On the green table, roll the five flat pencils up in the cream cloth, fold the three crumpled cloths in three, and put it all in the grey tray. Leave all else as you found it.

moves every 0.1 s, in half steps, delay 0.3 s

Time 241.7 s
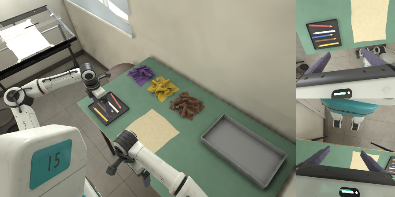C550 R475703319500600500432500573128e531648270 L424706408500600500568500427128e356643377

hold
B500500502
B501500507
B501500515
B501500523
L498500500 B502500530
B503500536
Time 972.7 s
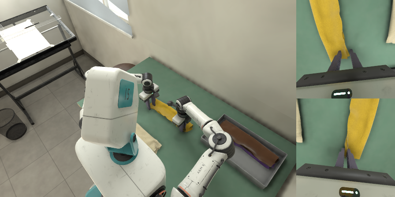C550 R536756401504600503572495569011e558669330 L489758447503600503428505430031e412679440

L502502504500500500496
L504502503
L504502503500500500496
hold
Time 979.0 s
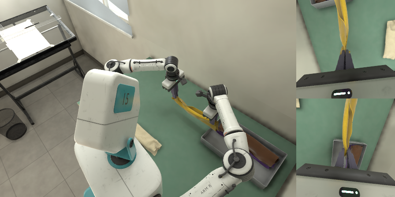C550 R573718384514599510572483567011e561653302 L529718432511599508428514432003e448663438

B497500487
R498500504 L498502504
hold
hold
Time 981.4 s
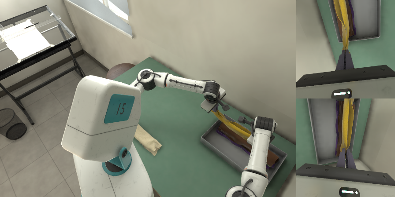C550 R624721358536590523570458558006e559662279 L581721408530591528430541442003e489662416

R559518491507498489500 L552520484509496487500
R552520494505498489500 L545520487509496489500
R538522495505498491500 L533520492507498491500
R524522497503500494500 L521522493
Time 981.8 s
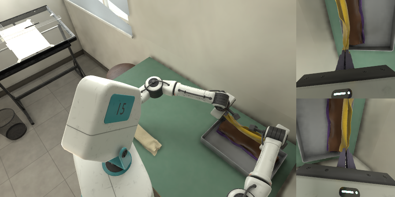C550 R639724356544585529563448557004e560667279 L595724404537586536436552443003e498666406

R512522497 L508524497
R502526498498500498500 L500526498
R500528496 L498528498498500500500e500506502
R498528496496502500500 L498528496
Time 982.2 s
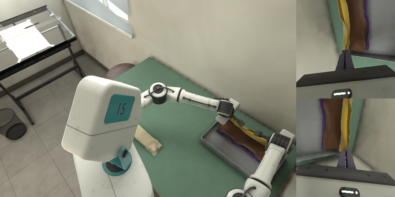C550 R646729355548582532560443556004e560672280 L601729403541582540440557444003e502670399

R498526496 L495526495498500502500
R496524498 L494524497
R495520495 L496520497
R493520493498500502500 L495520495498500500500
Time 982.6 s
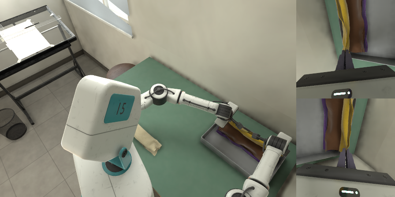C550 R646735354549582530560444557004e561675281 L601735402541583539440556444003e502672399

R493520495 L493520495
R493518495 L493518495498500502500
R493516493498500502500 L493516493
R493516491 L493516491498498502500
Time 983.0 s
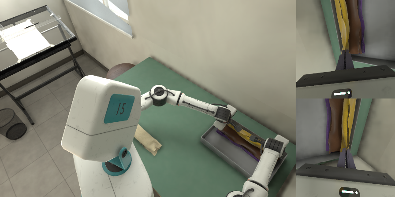C550 R645740353548583529561445557004e561677279 L600740401540583538439555443003e502674400

R491516493496498502500 L491516493496498502500
R491516491497498504500 L491514493497500504500
R491514491497500504500 L491512493497500504500
R491512491496500502500 L491512491497500504500
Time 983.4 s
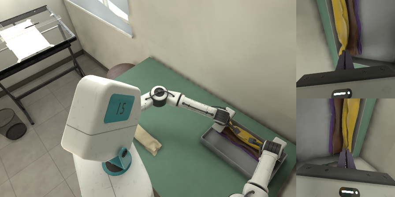C550 R644743352547584528562446557004e561678278 L598744399539584537438554442003e502676400

R491510493496500502500 L491512491
R493508493 L493510491498500502500
R493508493498500502500 L493508493496500502500
R493506493498500502500 L493506493
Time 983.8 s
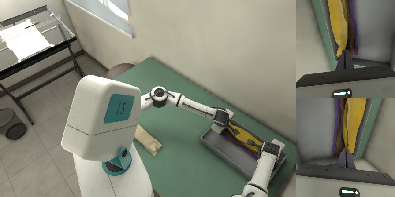C550 R641747349544586526563450559004e562678277 L596747397536587535437550441003e502677400

R491506493498500504500 L491506493498500502500
R491506493498500502500 L491506493498500502500
R491506493498500502500 L493506493498500502500
R493504493496500502500 L493506493498500502500
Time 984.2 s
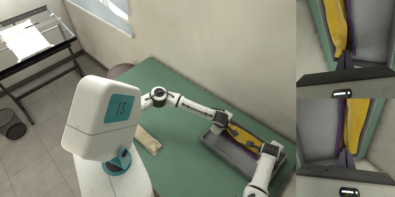C550 R640749348543587524564452560004e562678276 L594749396535588533436548440003e502678401

R493504493 L493504493
R495504495 L496504497498500502500
L498502498
hold
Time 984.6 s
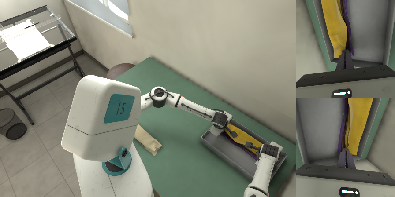C550 R638750346541588523565454561004e562678274 L593750394533589532435546439003e502678401

hold
hold
L498500500
R498500500 L498500498500500498500
R498500498 L496500498
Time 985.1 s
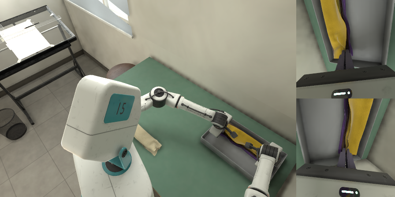C550 R637750346541588523565454561004e563678273 L592750394532589531435545439003e502679401

R498500498498500502500 L496498497502500500500
R498500498 L494498497502500500500
R498500498 L494500497e498490502
R498500496 L494500497
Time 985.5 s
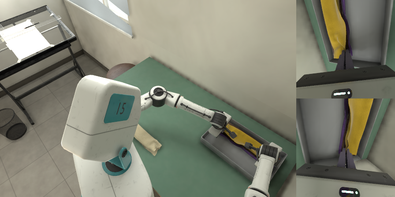C550 R637750346541588522565454561004e563678273 L592750393533589531435546439003e501679402

R498500496498500502500 L493498495
R498500496 L493500495
R496502498 L493502495
R498502496498500500500 L495502495
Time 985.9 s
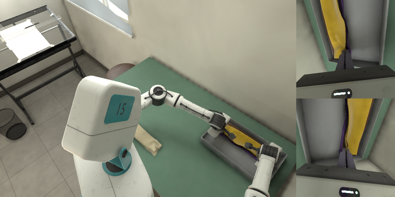C550 R637750345540589522565456561004e563678273 L590750392533589532435546440003e501677402

R498500498 L496502497
R498500498 L496502497
R498500498498500502500 L496502498
hold
